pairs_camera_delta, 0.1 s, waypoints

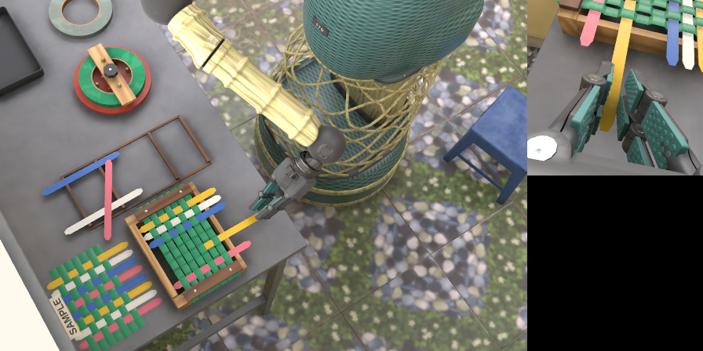R -1 80 1734, -63 65 43, -52 -76 38, 16. Base. Camera 1684, 7 -39 -92

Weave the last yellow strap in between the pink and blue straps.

position x=-42 y=+24 z=-13 rotation rx=-0.1 ry=-0.1 rz=-0.1 grip=-3 | base forward=+0 left=+0 turn_left=+0.0
